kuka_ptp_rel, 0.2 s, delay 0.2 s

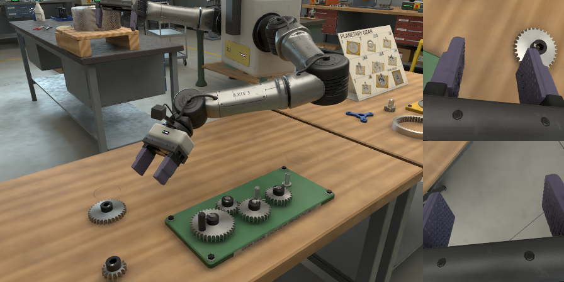R joints 98 15 -68 89 -91 89 6, 543 45 355, 25 38 -89, 92 -37 10, 94. L joints 68 75 -78 96 31 -53 -106, 592 572 113, 71 41 -57, 50 -87 0, 56. Torso joints 301. Base. Camera 731 1218 493, -36 -83 -43, -91 40 -1

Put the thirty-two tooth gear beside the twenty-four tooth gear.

R: PTP_REL {A1 0.04, A2 0.03, A3 0.00, A4 -0.13, A5 0.00, A6 0.03, A7 -0.17}
L: PTP_REL {A1 0.03, A2 -0.16, A3 0.02, A4 -0.09, A5 -0.02, A6 -0.06, A7 0.04}
SET_base({forward 8.4, left 2.1, turn_left -2.30})
